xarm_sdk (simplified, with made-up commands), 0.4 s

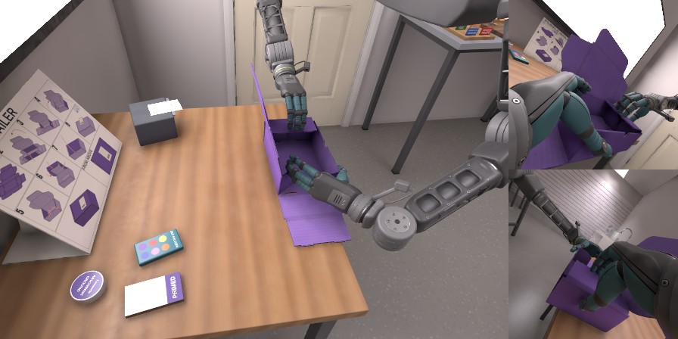R 387 80 805, 10 49 -87, 17 85 50, 61, tips 15 3 125, 21 78 125, 4 81 125, -12 77 122. L 411 239 799, -19 -96 -19, -93 24 -29, 96, tips 15 18 120, 21 -112 121, 6 -114 121, -7 -114 118. Base. Camera 742 674 1275, -26 -67 -69, -94 34 2
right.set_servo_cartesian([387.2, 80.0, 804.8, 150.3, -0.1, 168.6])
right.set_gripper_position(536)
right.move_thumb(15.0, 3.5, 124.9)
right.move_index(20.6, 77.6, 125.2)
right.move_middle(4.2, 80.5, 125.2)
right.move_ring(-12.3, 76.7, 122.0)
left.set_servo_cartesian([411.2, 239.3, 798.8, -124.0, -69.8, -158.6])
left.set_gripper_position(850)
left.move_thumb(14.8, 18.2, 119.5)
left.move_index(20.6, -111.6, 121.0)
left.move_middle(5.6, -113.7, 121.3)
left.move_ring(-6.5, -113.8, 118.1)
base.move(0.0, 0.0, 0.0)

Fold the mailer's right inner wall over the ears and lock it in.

right.set_servo_cartesian([386.7, 77.7, 789.4, 167.0, -0.3, 168.9])
right.set_gripper_position(425)
right.move_thumb(15.3, 11.6, 124.9)
right.move_index(20.6, 72.1, 125.2)
right.move_middle(4.3, 74.8, 125.2)
right.move_ring(-12.2, 71.0, 122.0)
left.set_servo_cartesian([408.0, 237.9, 793.9, -126.4, -71.3, -156.6])
left.move_thumb(14.8, 17.9, 119.7)
left.move_index(20.6, -110.9, 120.6)
left.move_middle(4.0, -113.5, 120.7)
left.move_ring(-12.2, -108.0, 120.5)
base.move(-0.2, 0.0, 0.0)
